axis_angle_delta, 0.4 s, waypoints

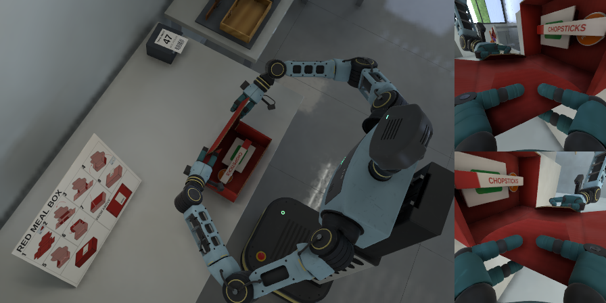R 506 -108 171, 23 86 -45, -4 47 88, 16, tips 19 -17 109, 19 15 108, -19 17 109, -19 -17 109. L 514 69 171, 16 -88 -45, 8 47 -88, 16, tips 19 17 109, 19 -15 108, -19 -17 109, -19 17 109. Base. Camera 327 604 1594, 9 -38 -92, -87 -47 11

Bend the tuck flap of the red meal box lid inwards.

right position: 0.9 0.9 0.2; rotation: 0.15 -0.05 -0.99 12.8; gripper: 2.0; thumb: 0.0 0.1 0.0; index: 0.0 0.4 0.3; middle: 0.0 0.0 0.0; ring: 0.0 0.0 0.0
left position: 0.9 -0.9 0.3; rotation: -0.17 -0.03 0.98 12.8; gripper: 2.0; thumb: 0.0 0.0 0.0; index: 0.0 -0.4 0.3; middle: 0.0 -0.1 -0.1; ring: 0.0 0.0 0.0
base: 0.0 0.0 0.0
